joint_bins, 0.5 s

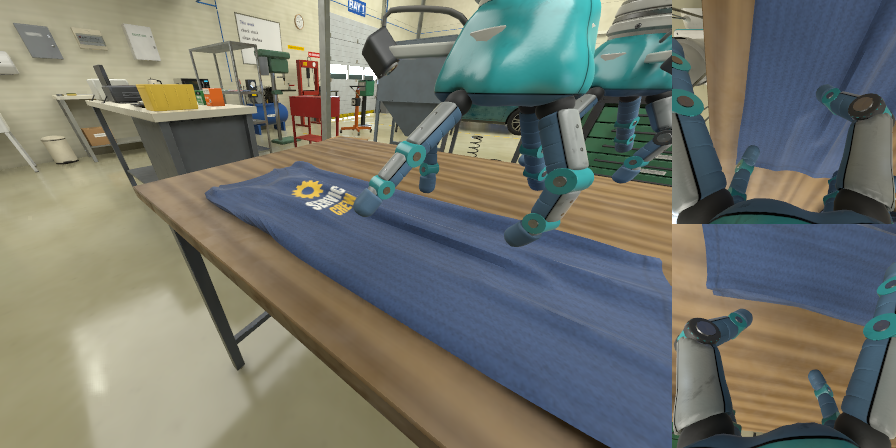R joints 92 33 -78 68 96 -87 8, 557 -114 113, 1 0 -100, 70 71 0, 80, tips 0 -47 123, 96 0 109, 0 47 123, -96 0 109. L joints 115 30 -100 106 -69 63 135, 364 16 112, -1 0 -100, 70 71 0, 81, tips 0 47 123, 96 0 109, 0 -47 123, -90 0 114. Torso joints 402. Base. Head 26 32. Camera 157 40 197, 77 37 -52, 44 -90 0

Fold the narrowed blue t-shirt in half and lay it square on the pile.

128 127 128 127 128 128 127 162 128 128 128 128 128 128 128 128 128 128 128 128 128 128 128 128 128 128 128 164 128 128 128 128 128 128 128 128 128 128 128 128 128 132 118 184 128 128
